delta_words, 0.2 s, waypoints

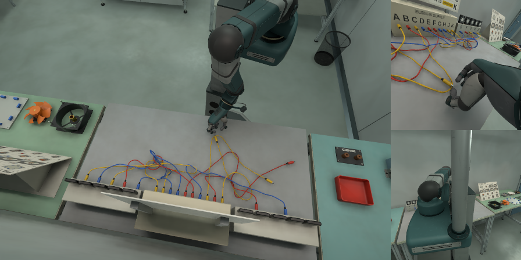R 100 913 440, 15 92 -36, -93 0 -38, 12, tips 18 28 106, 17 66 108, 7 44 74. Base. Camera 943, -1 90 44, 100 1 0

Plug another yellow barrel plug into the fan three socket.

R left 2 down 2 near 6 close 1t499500501i500499499m500500500
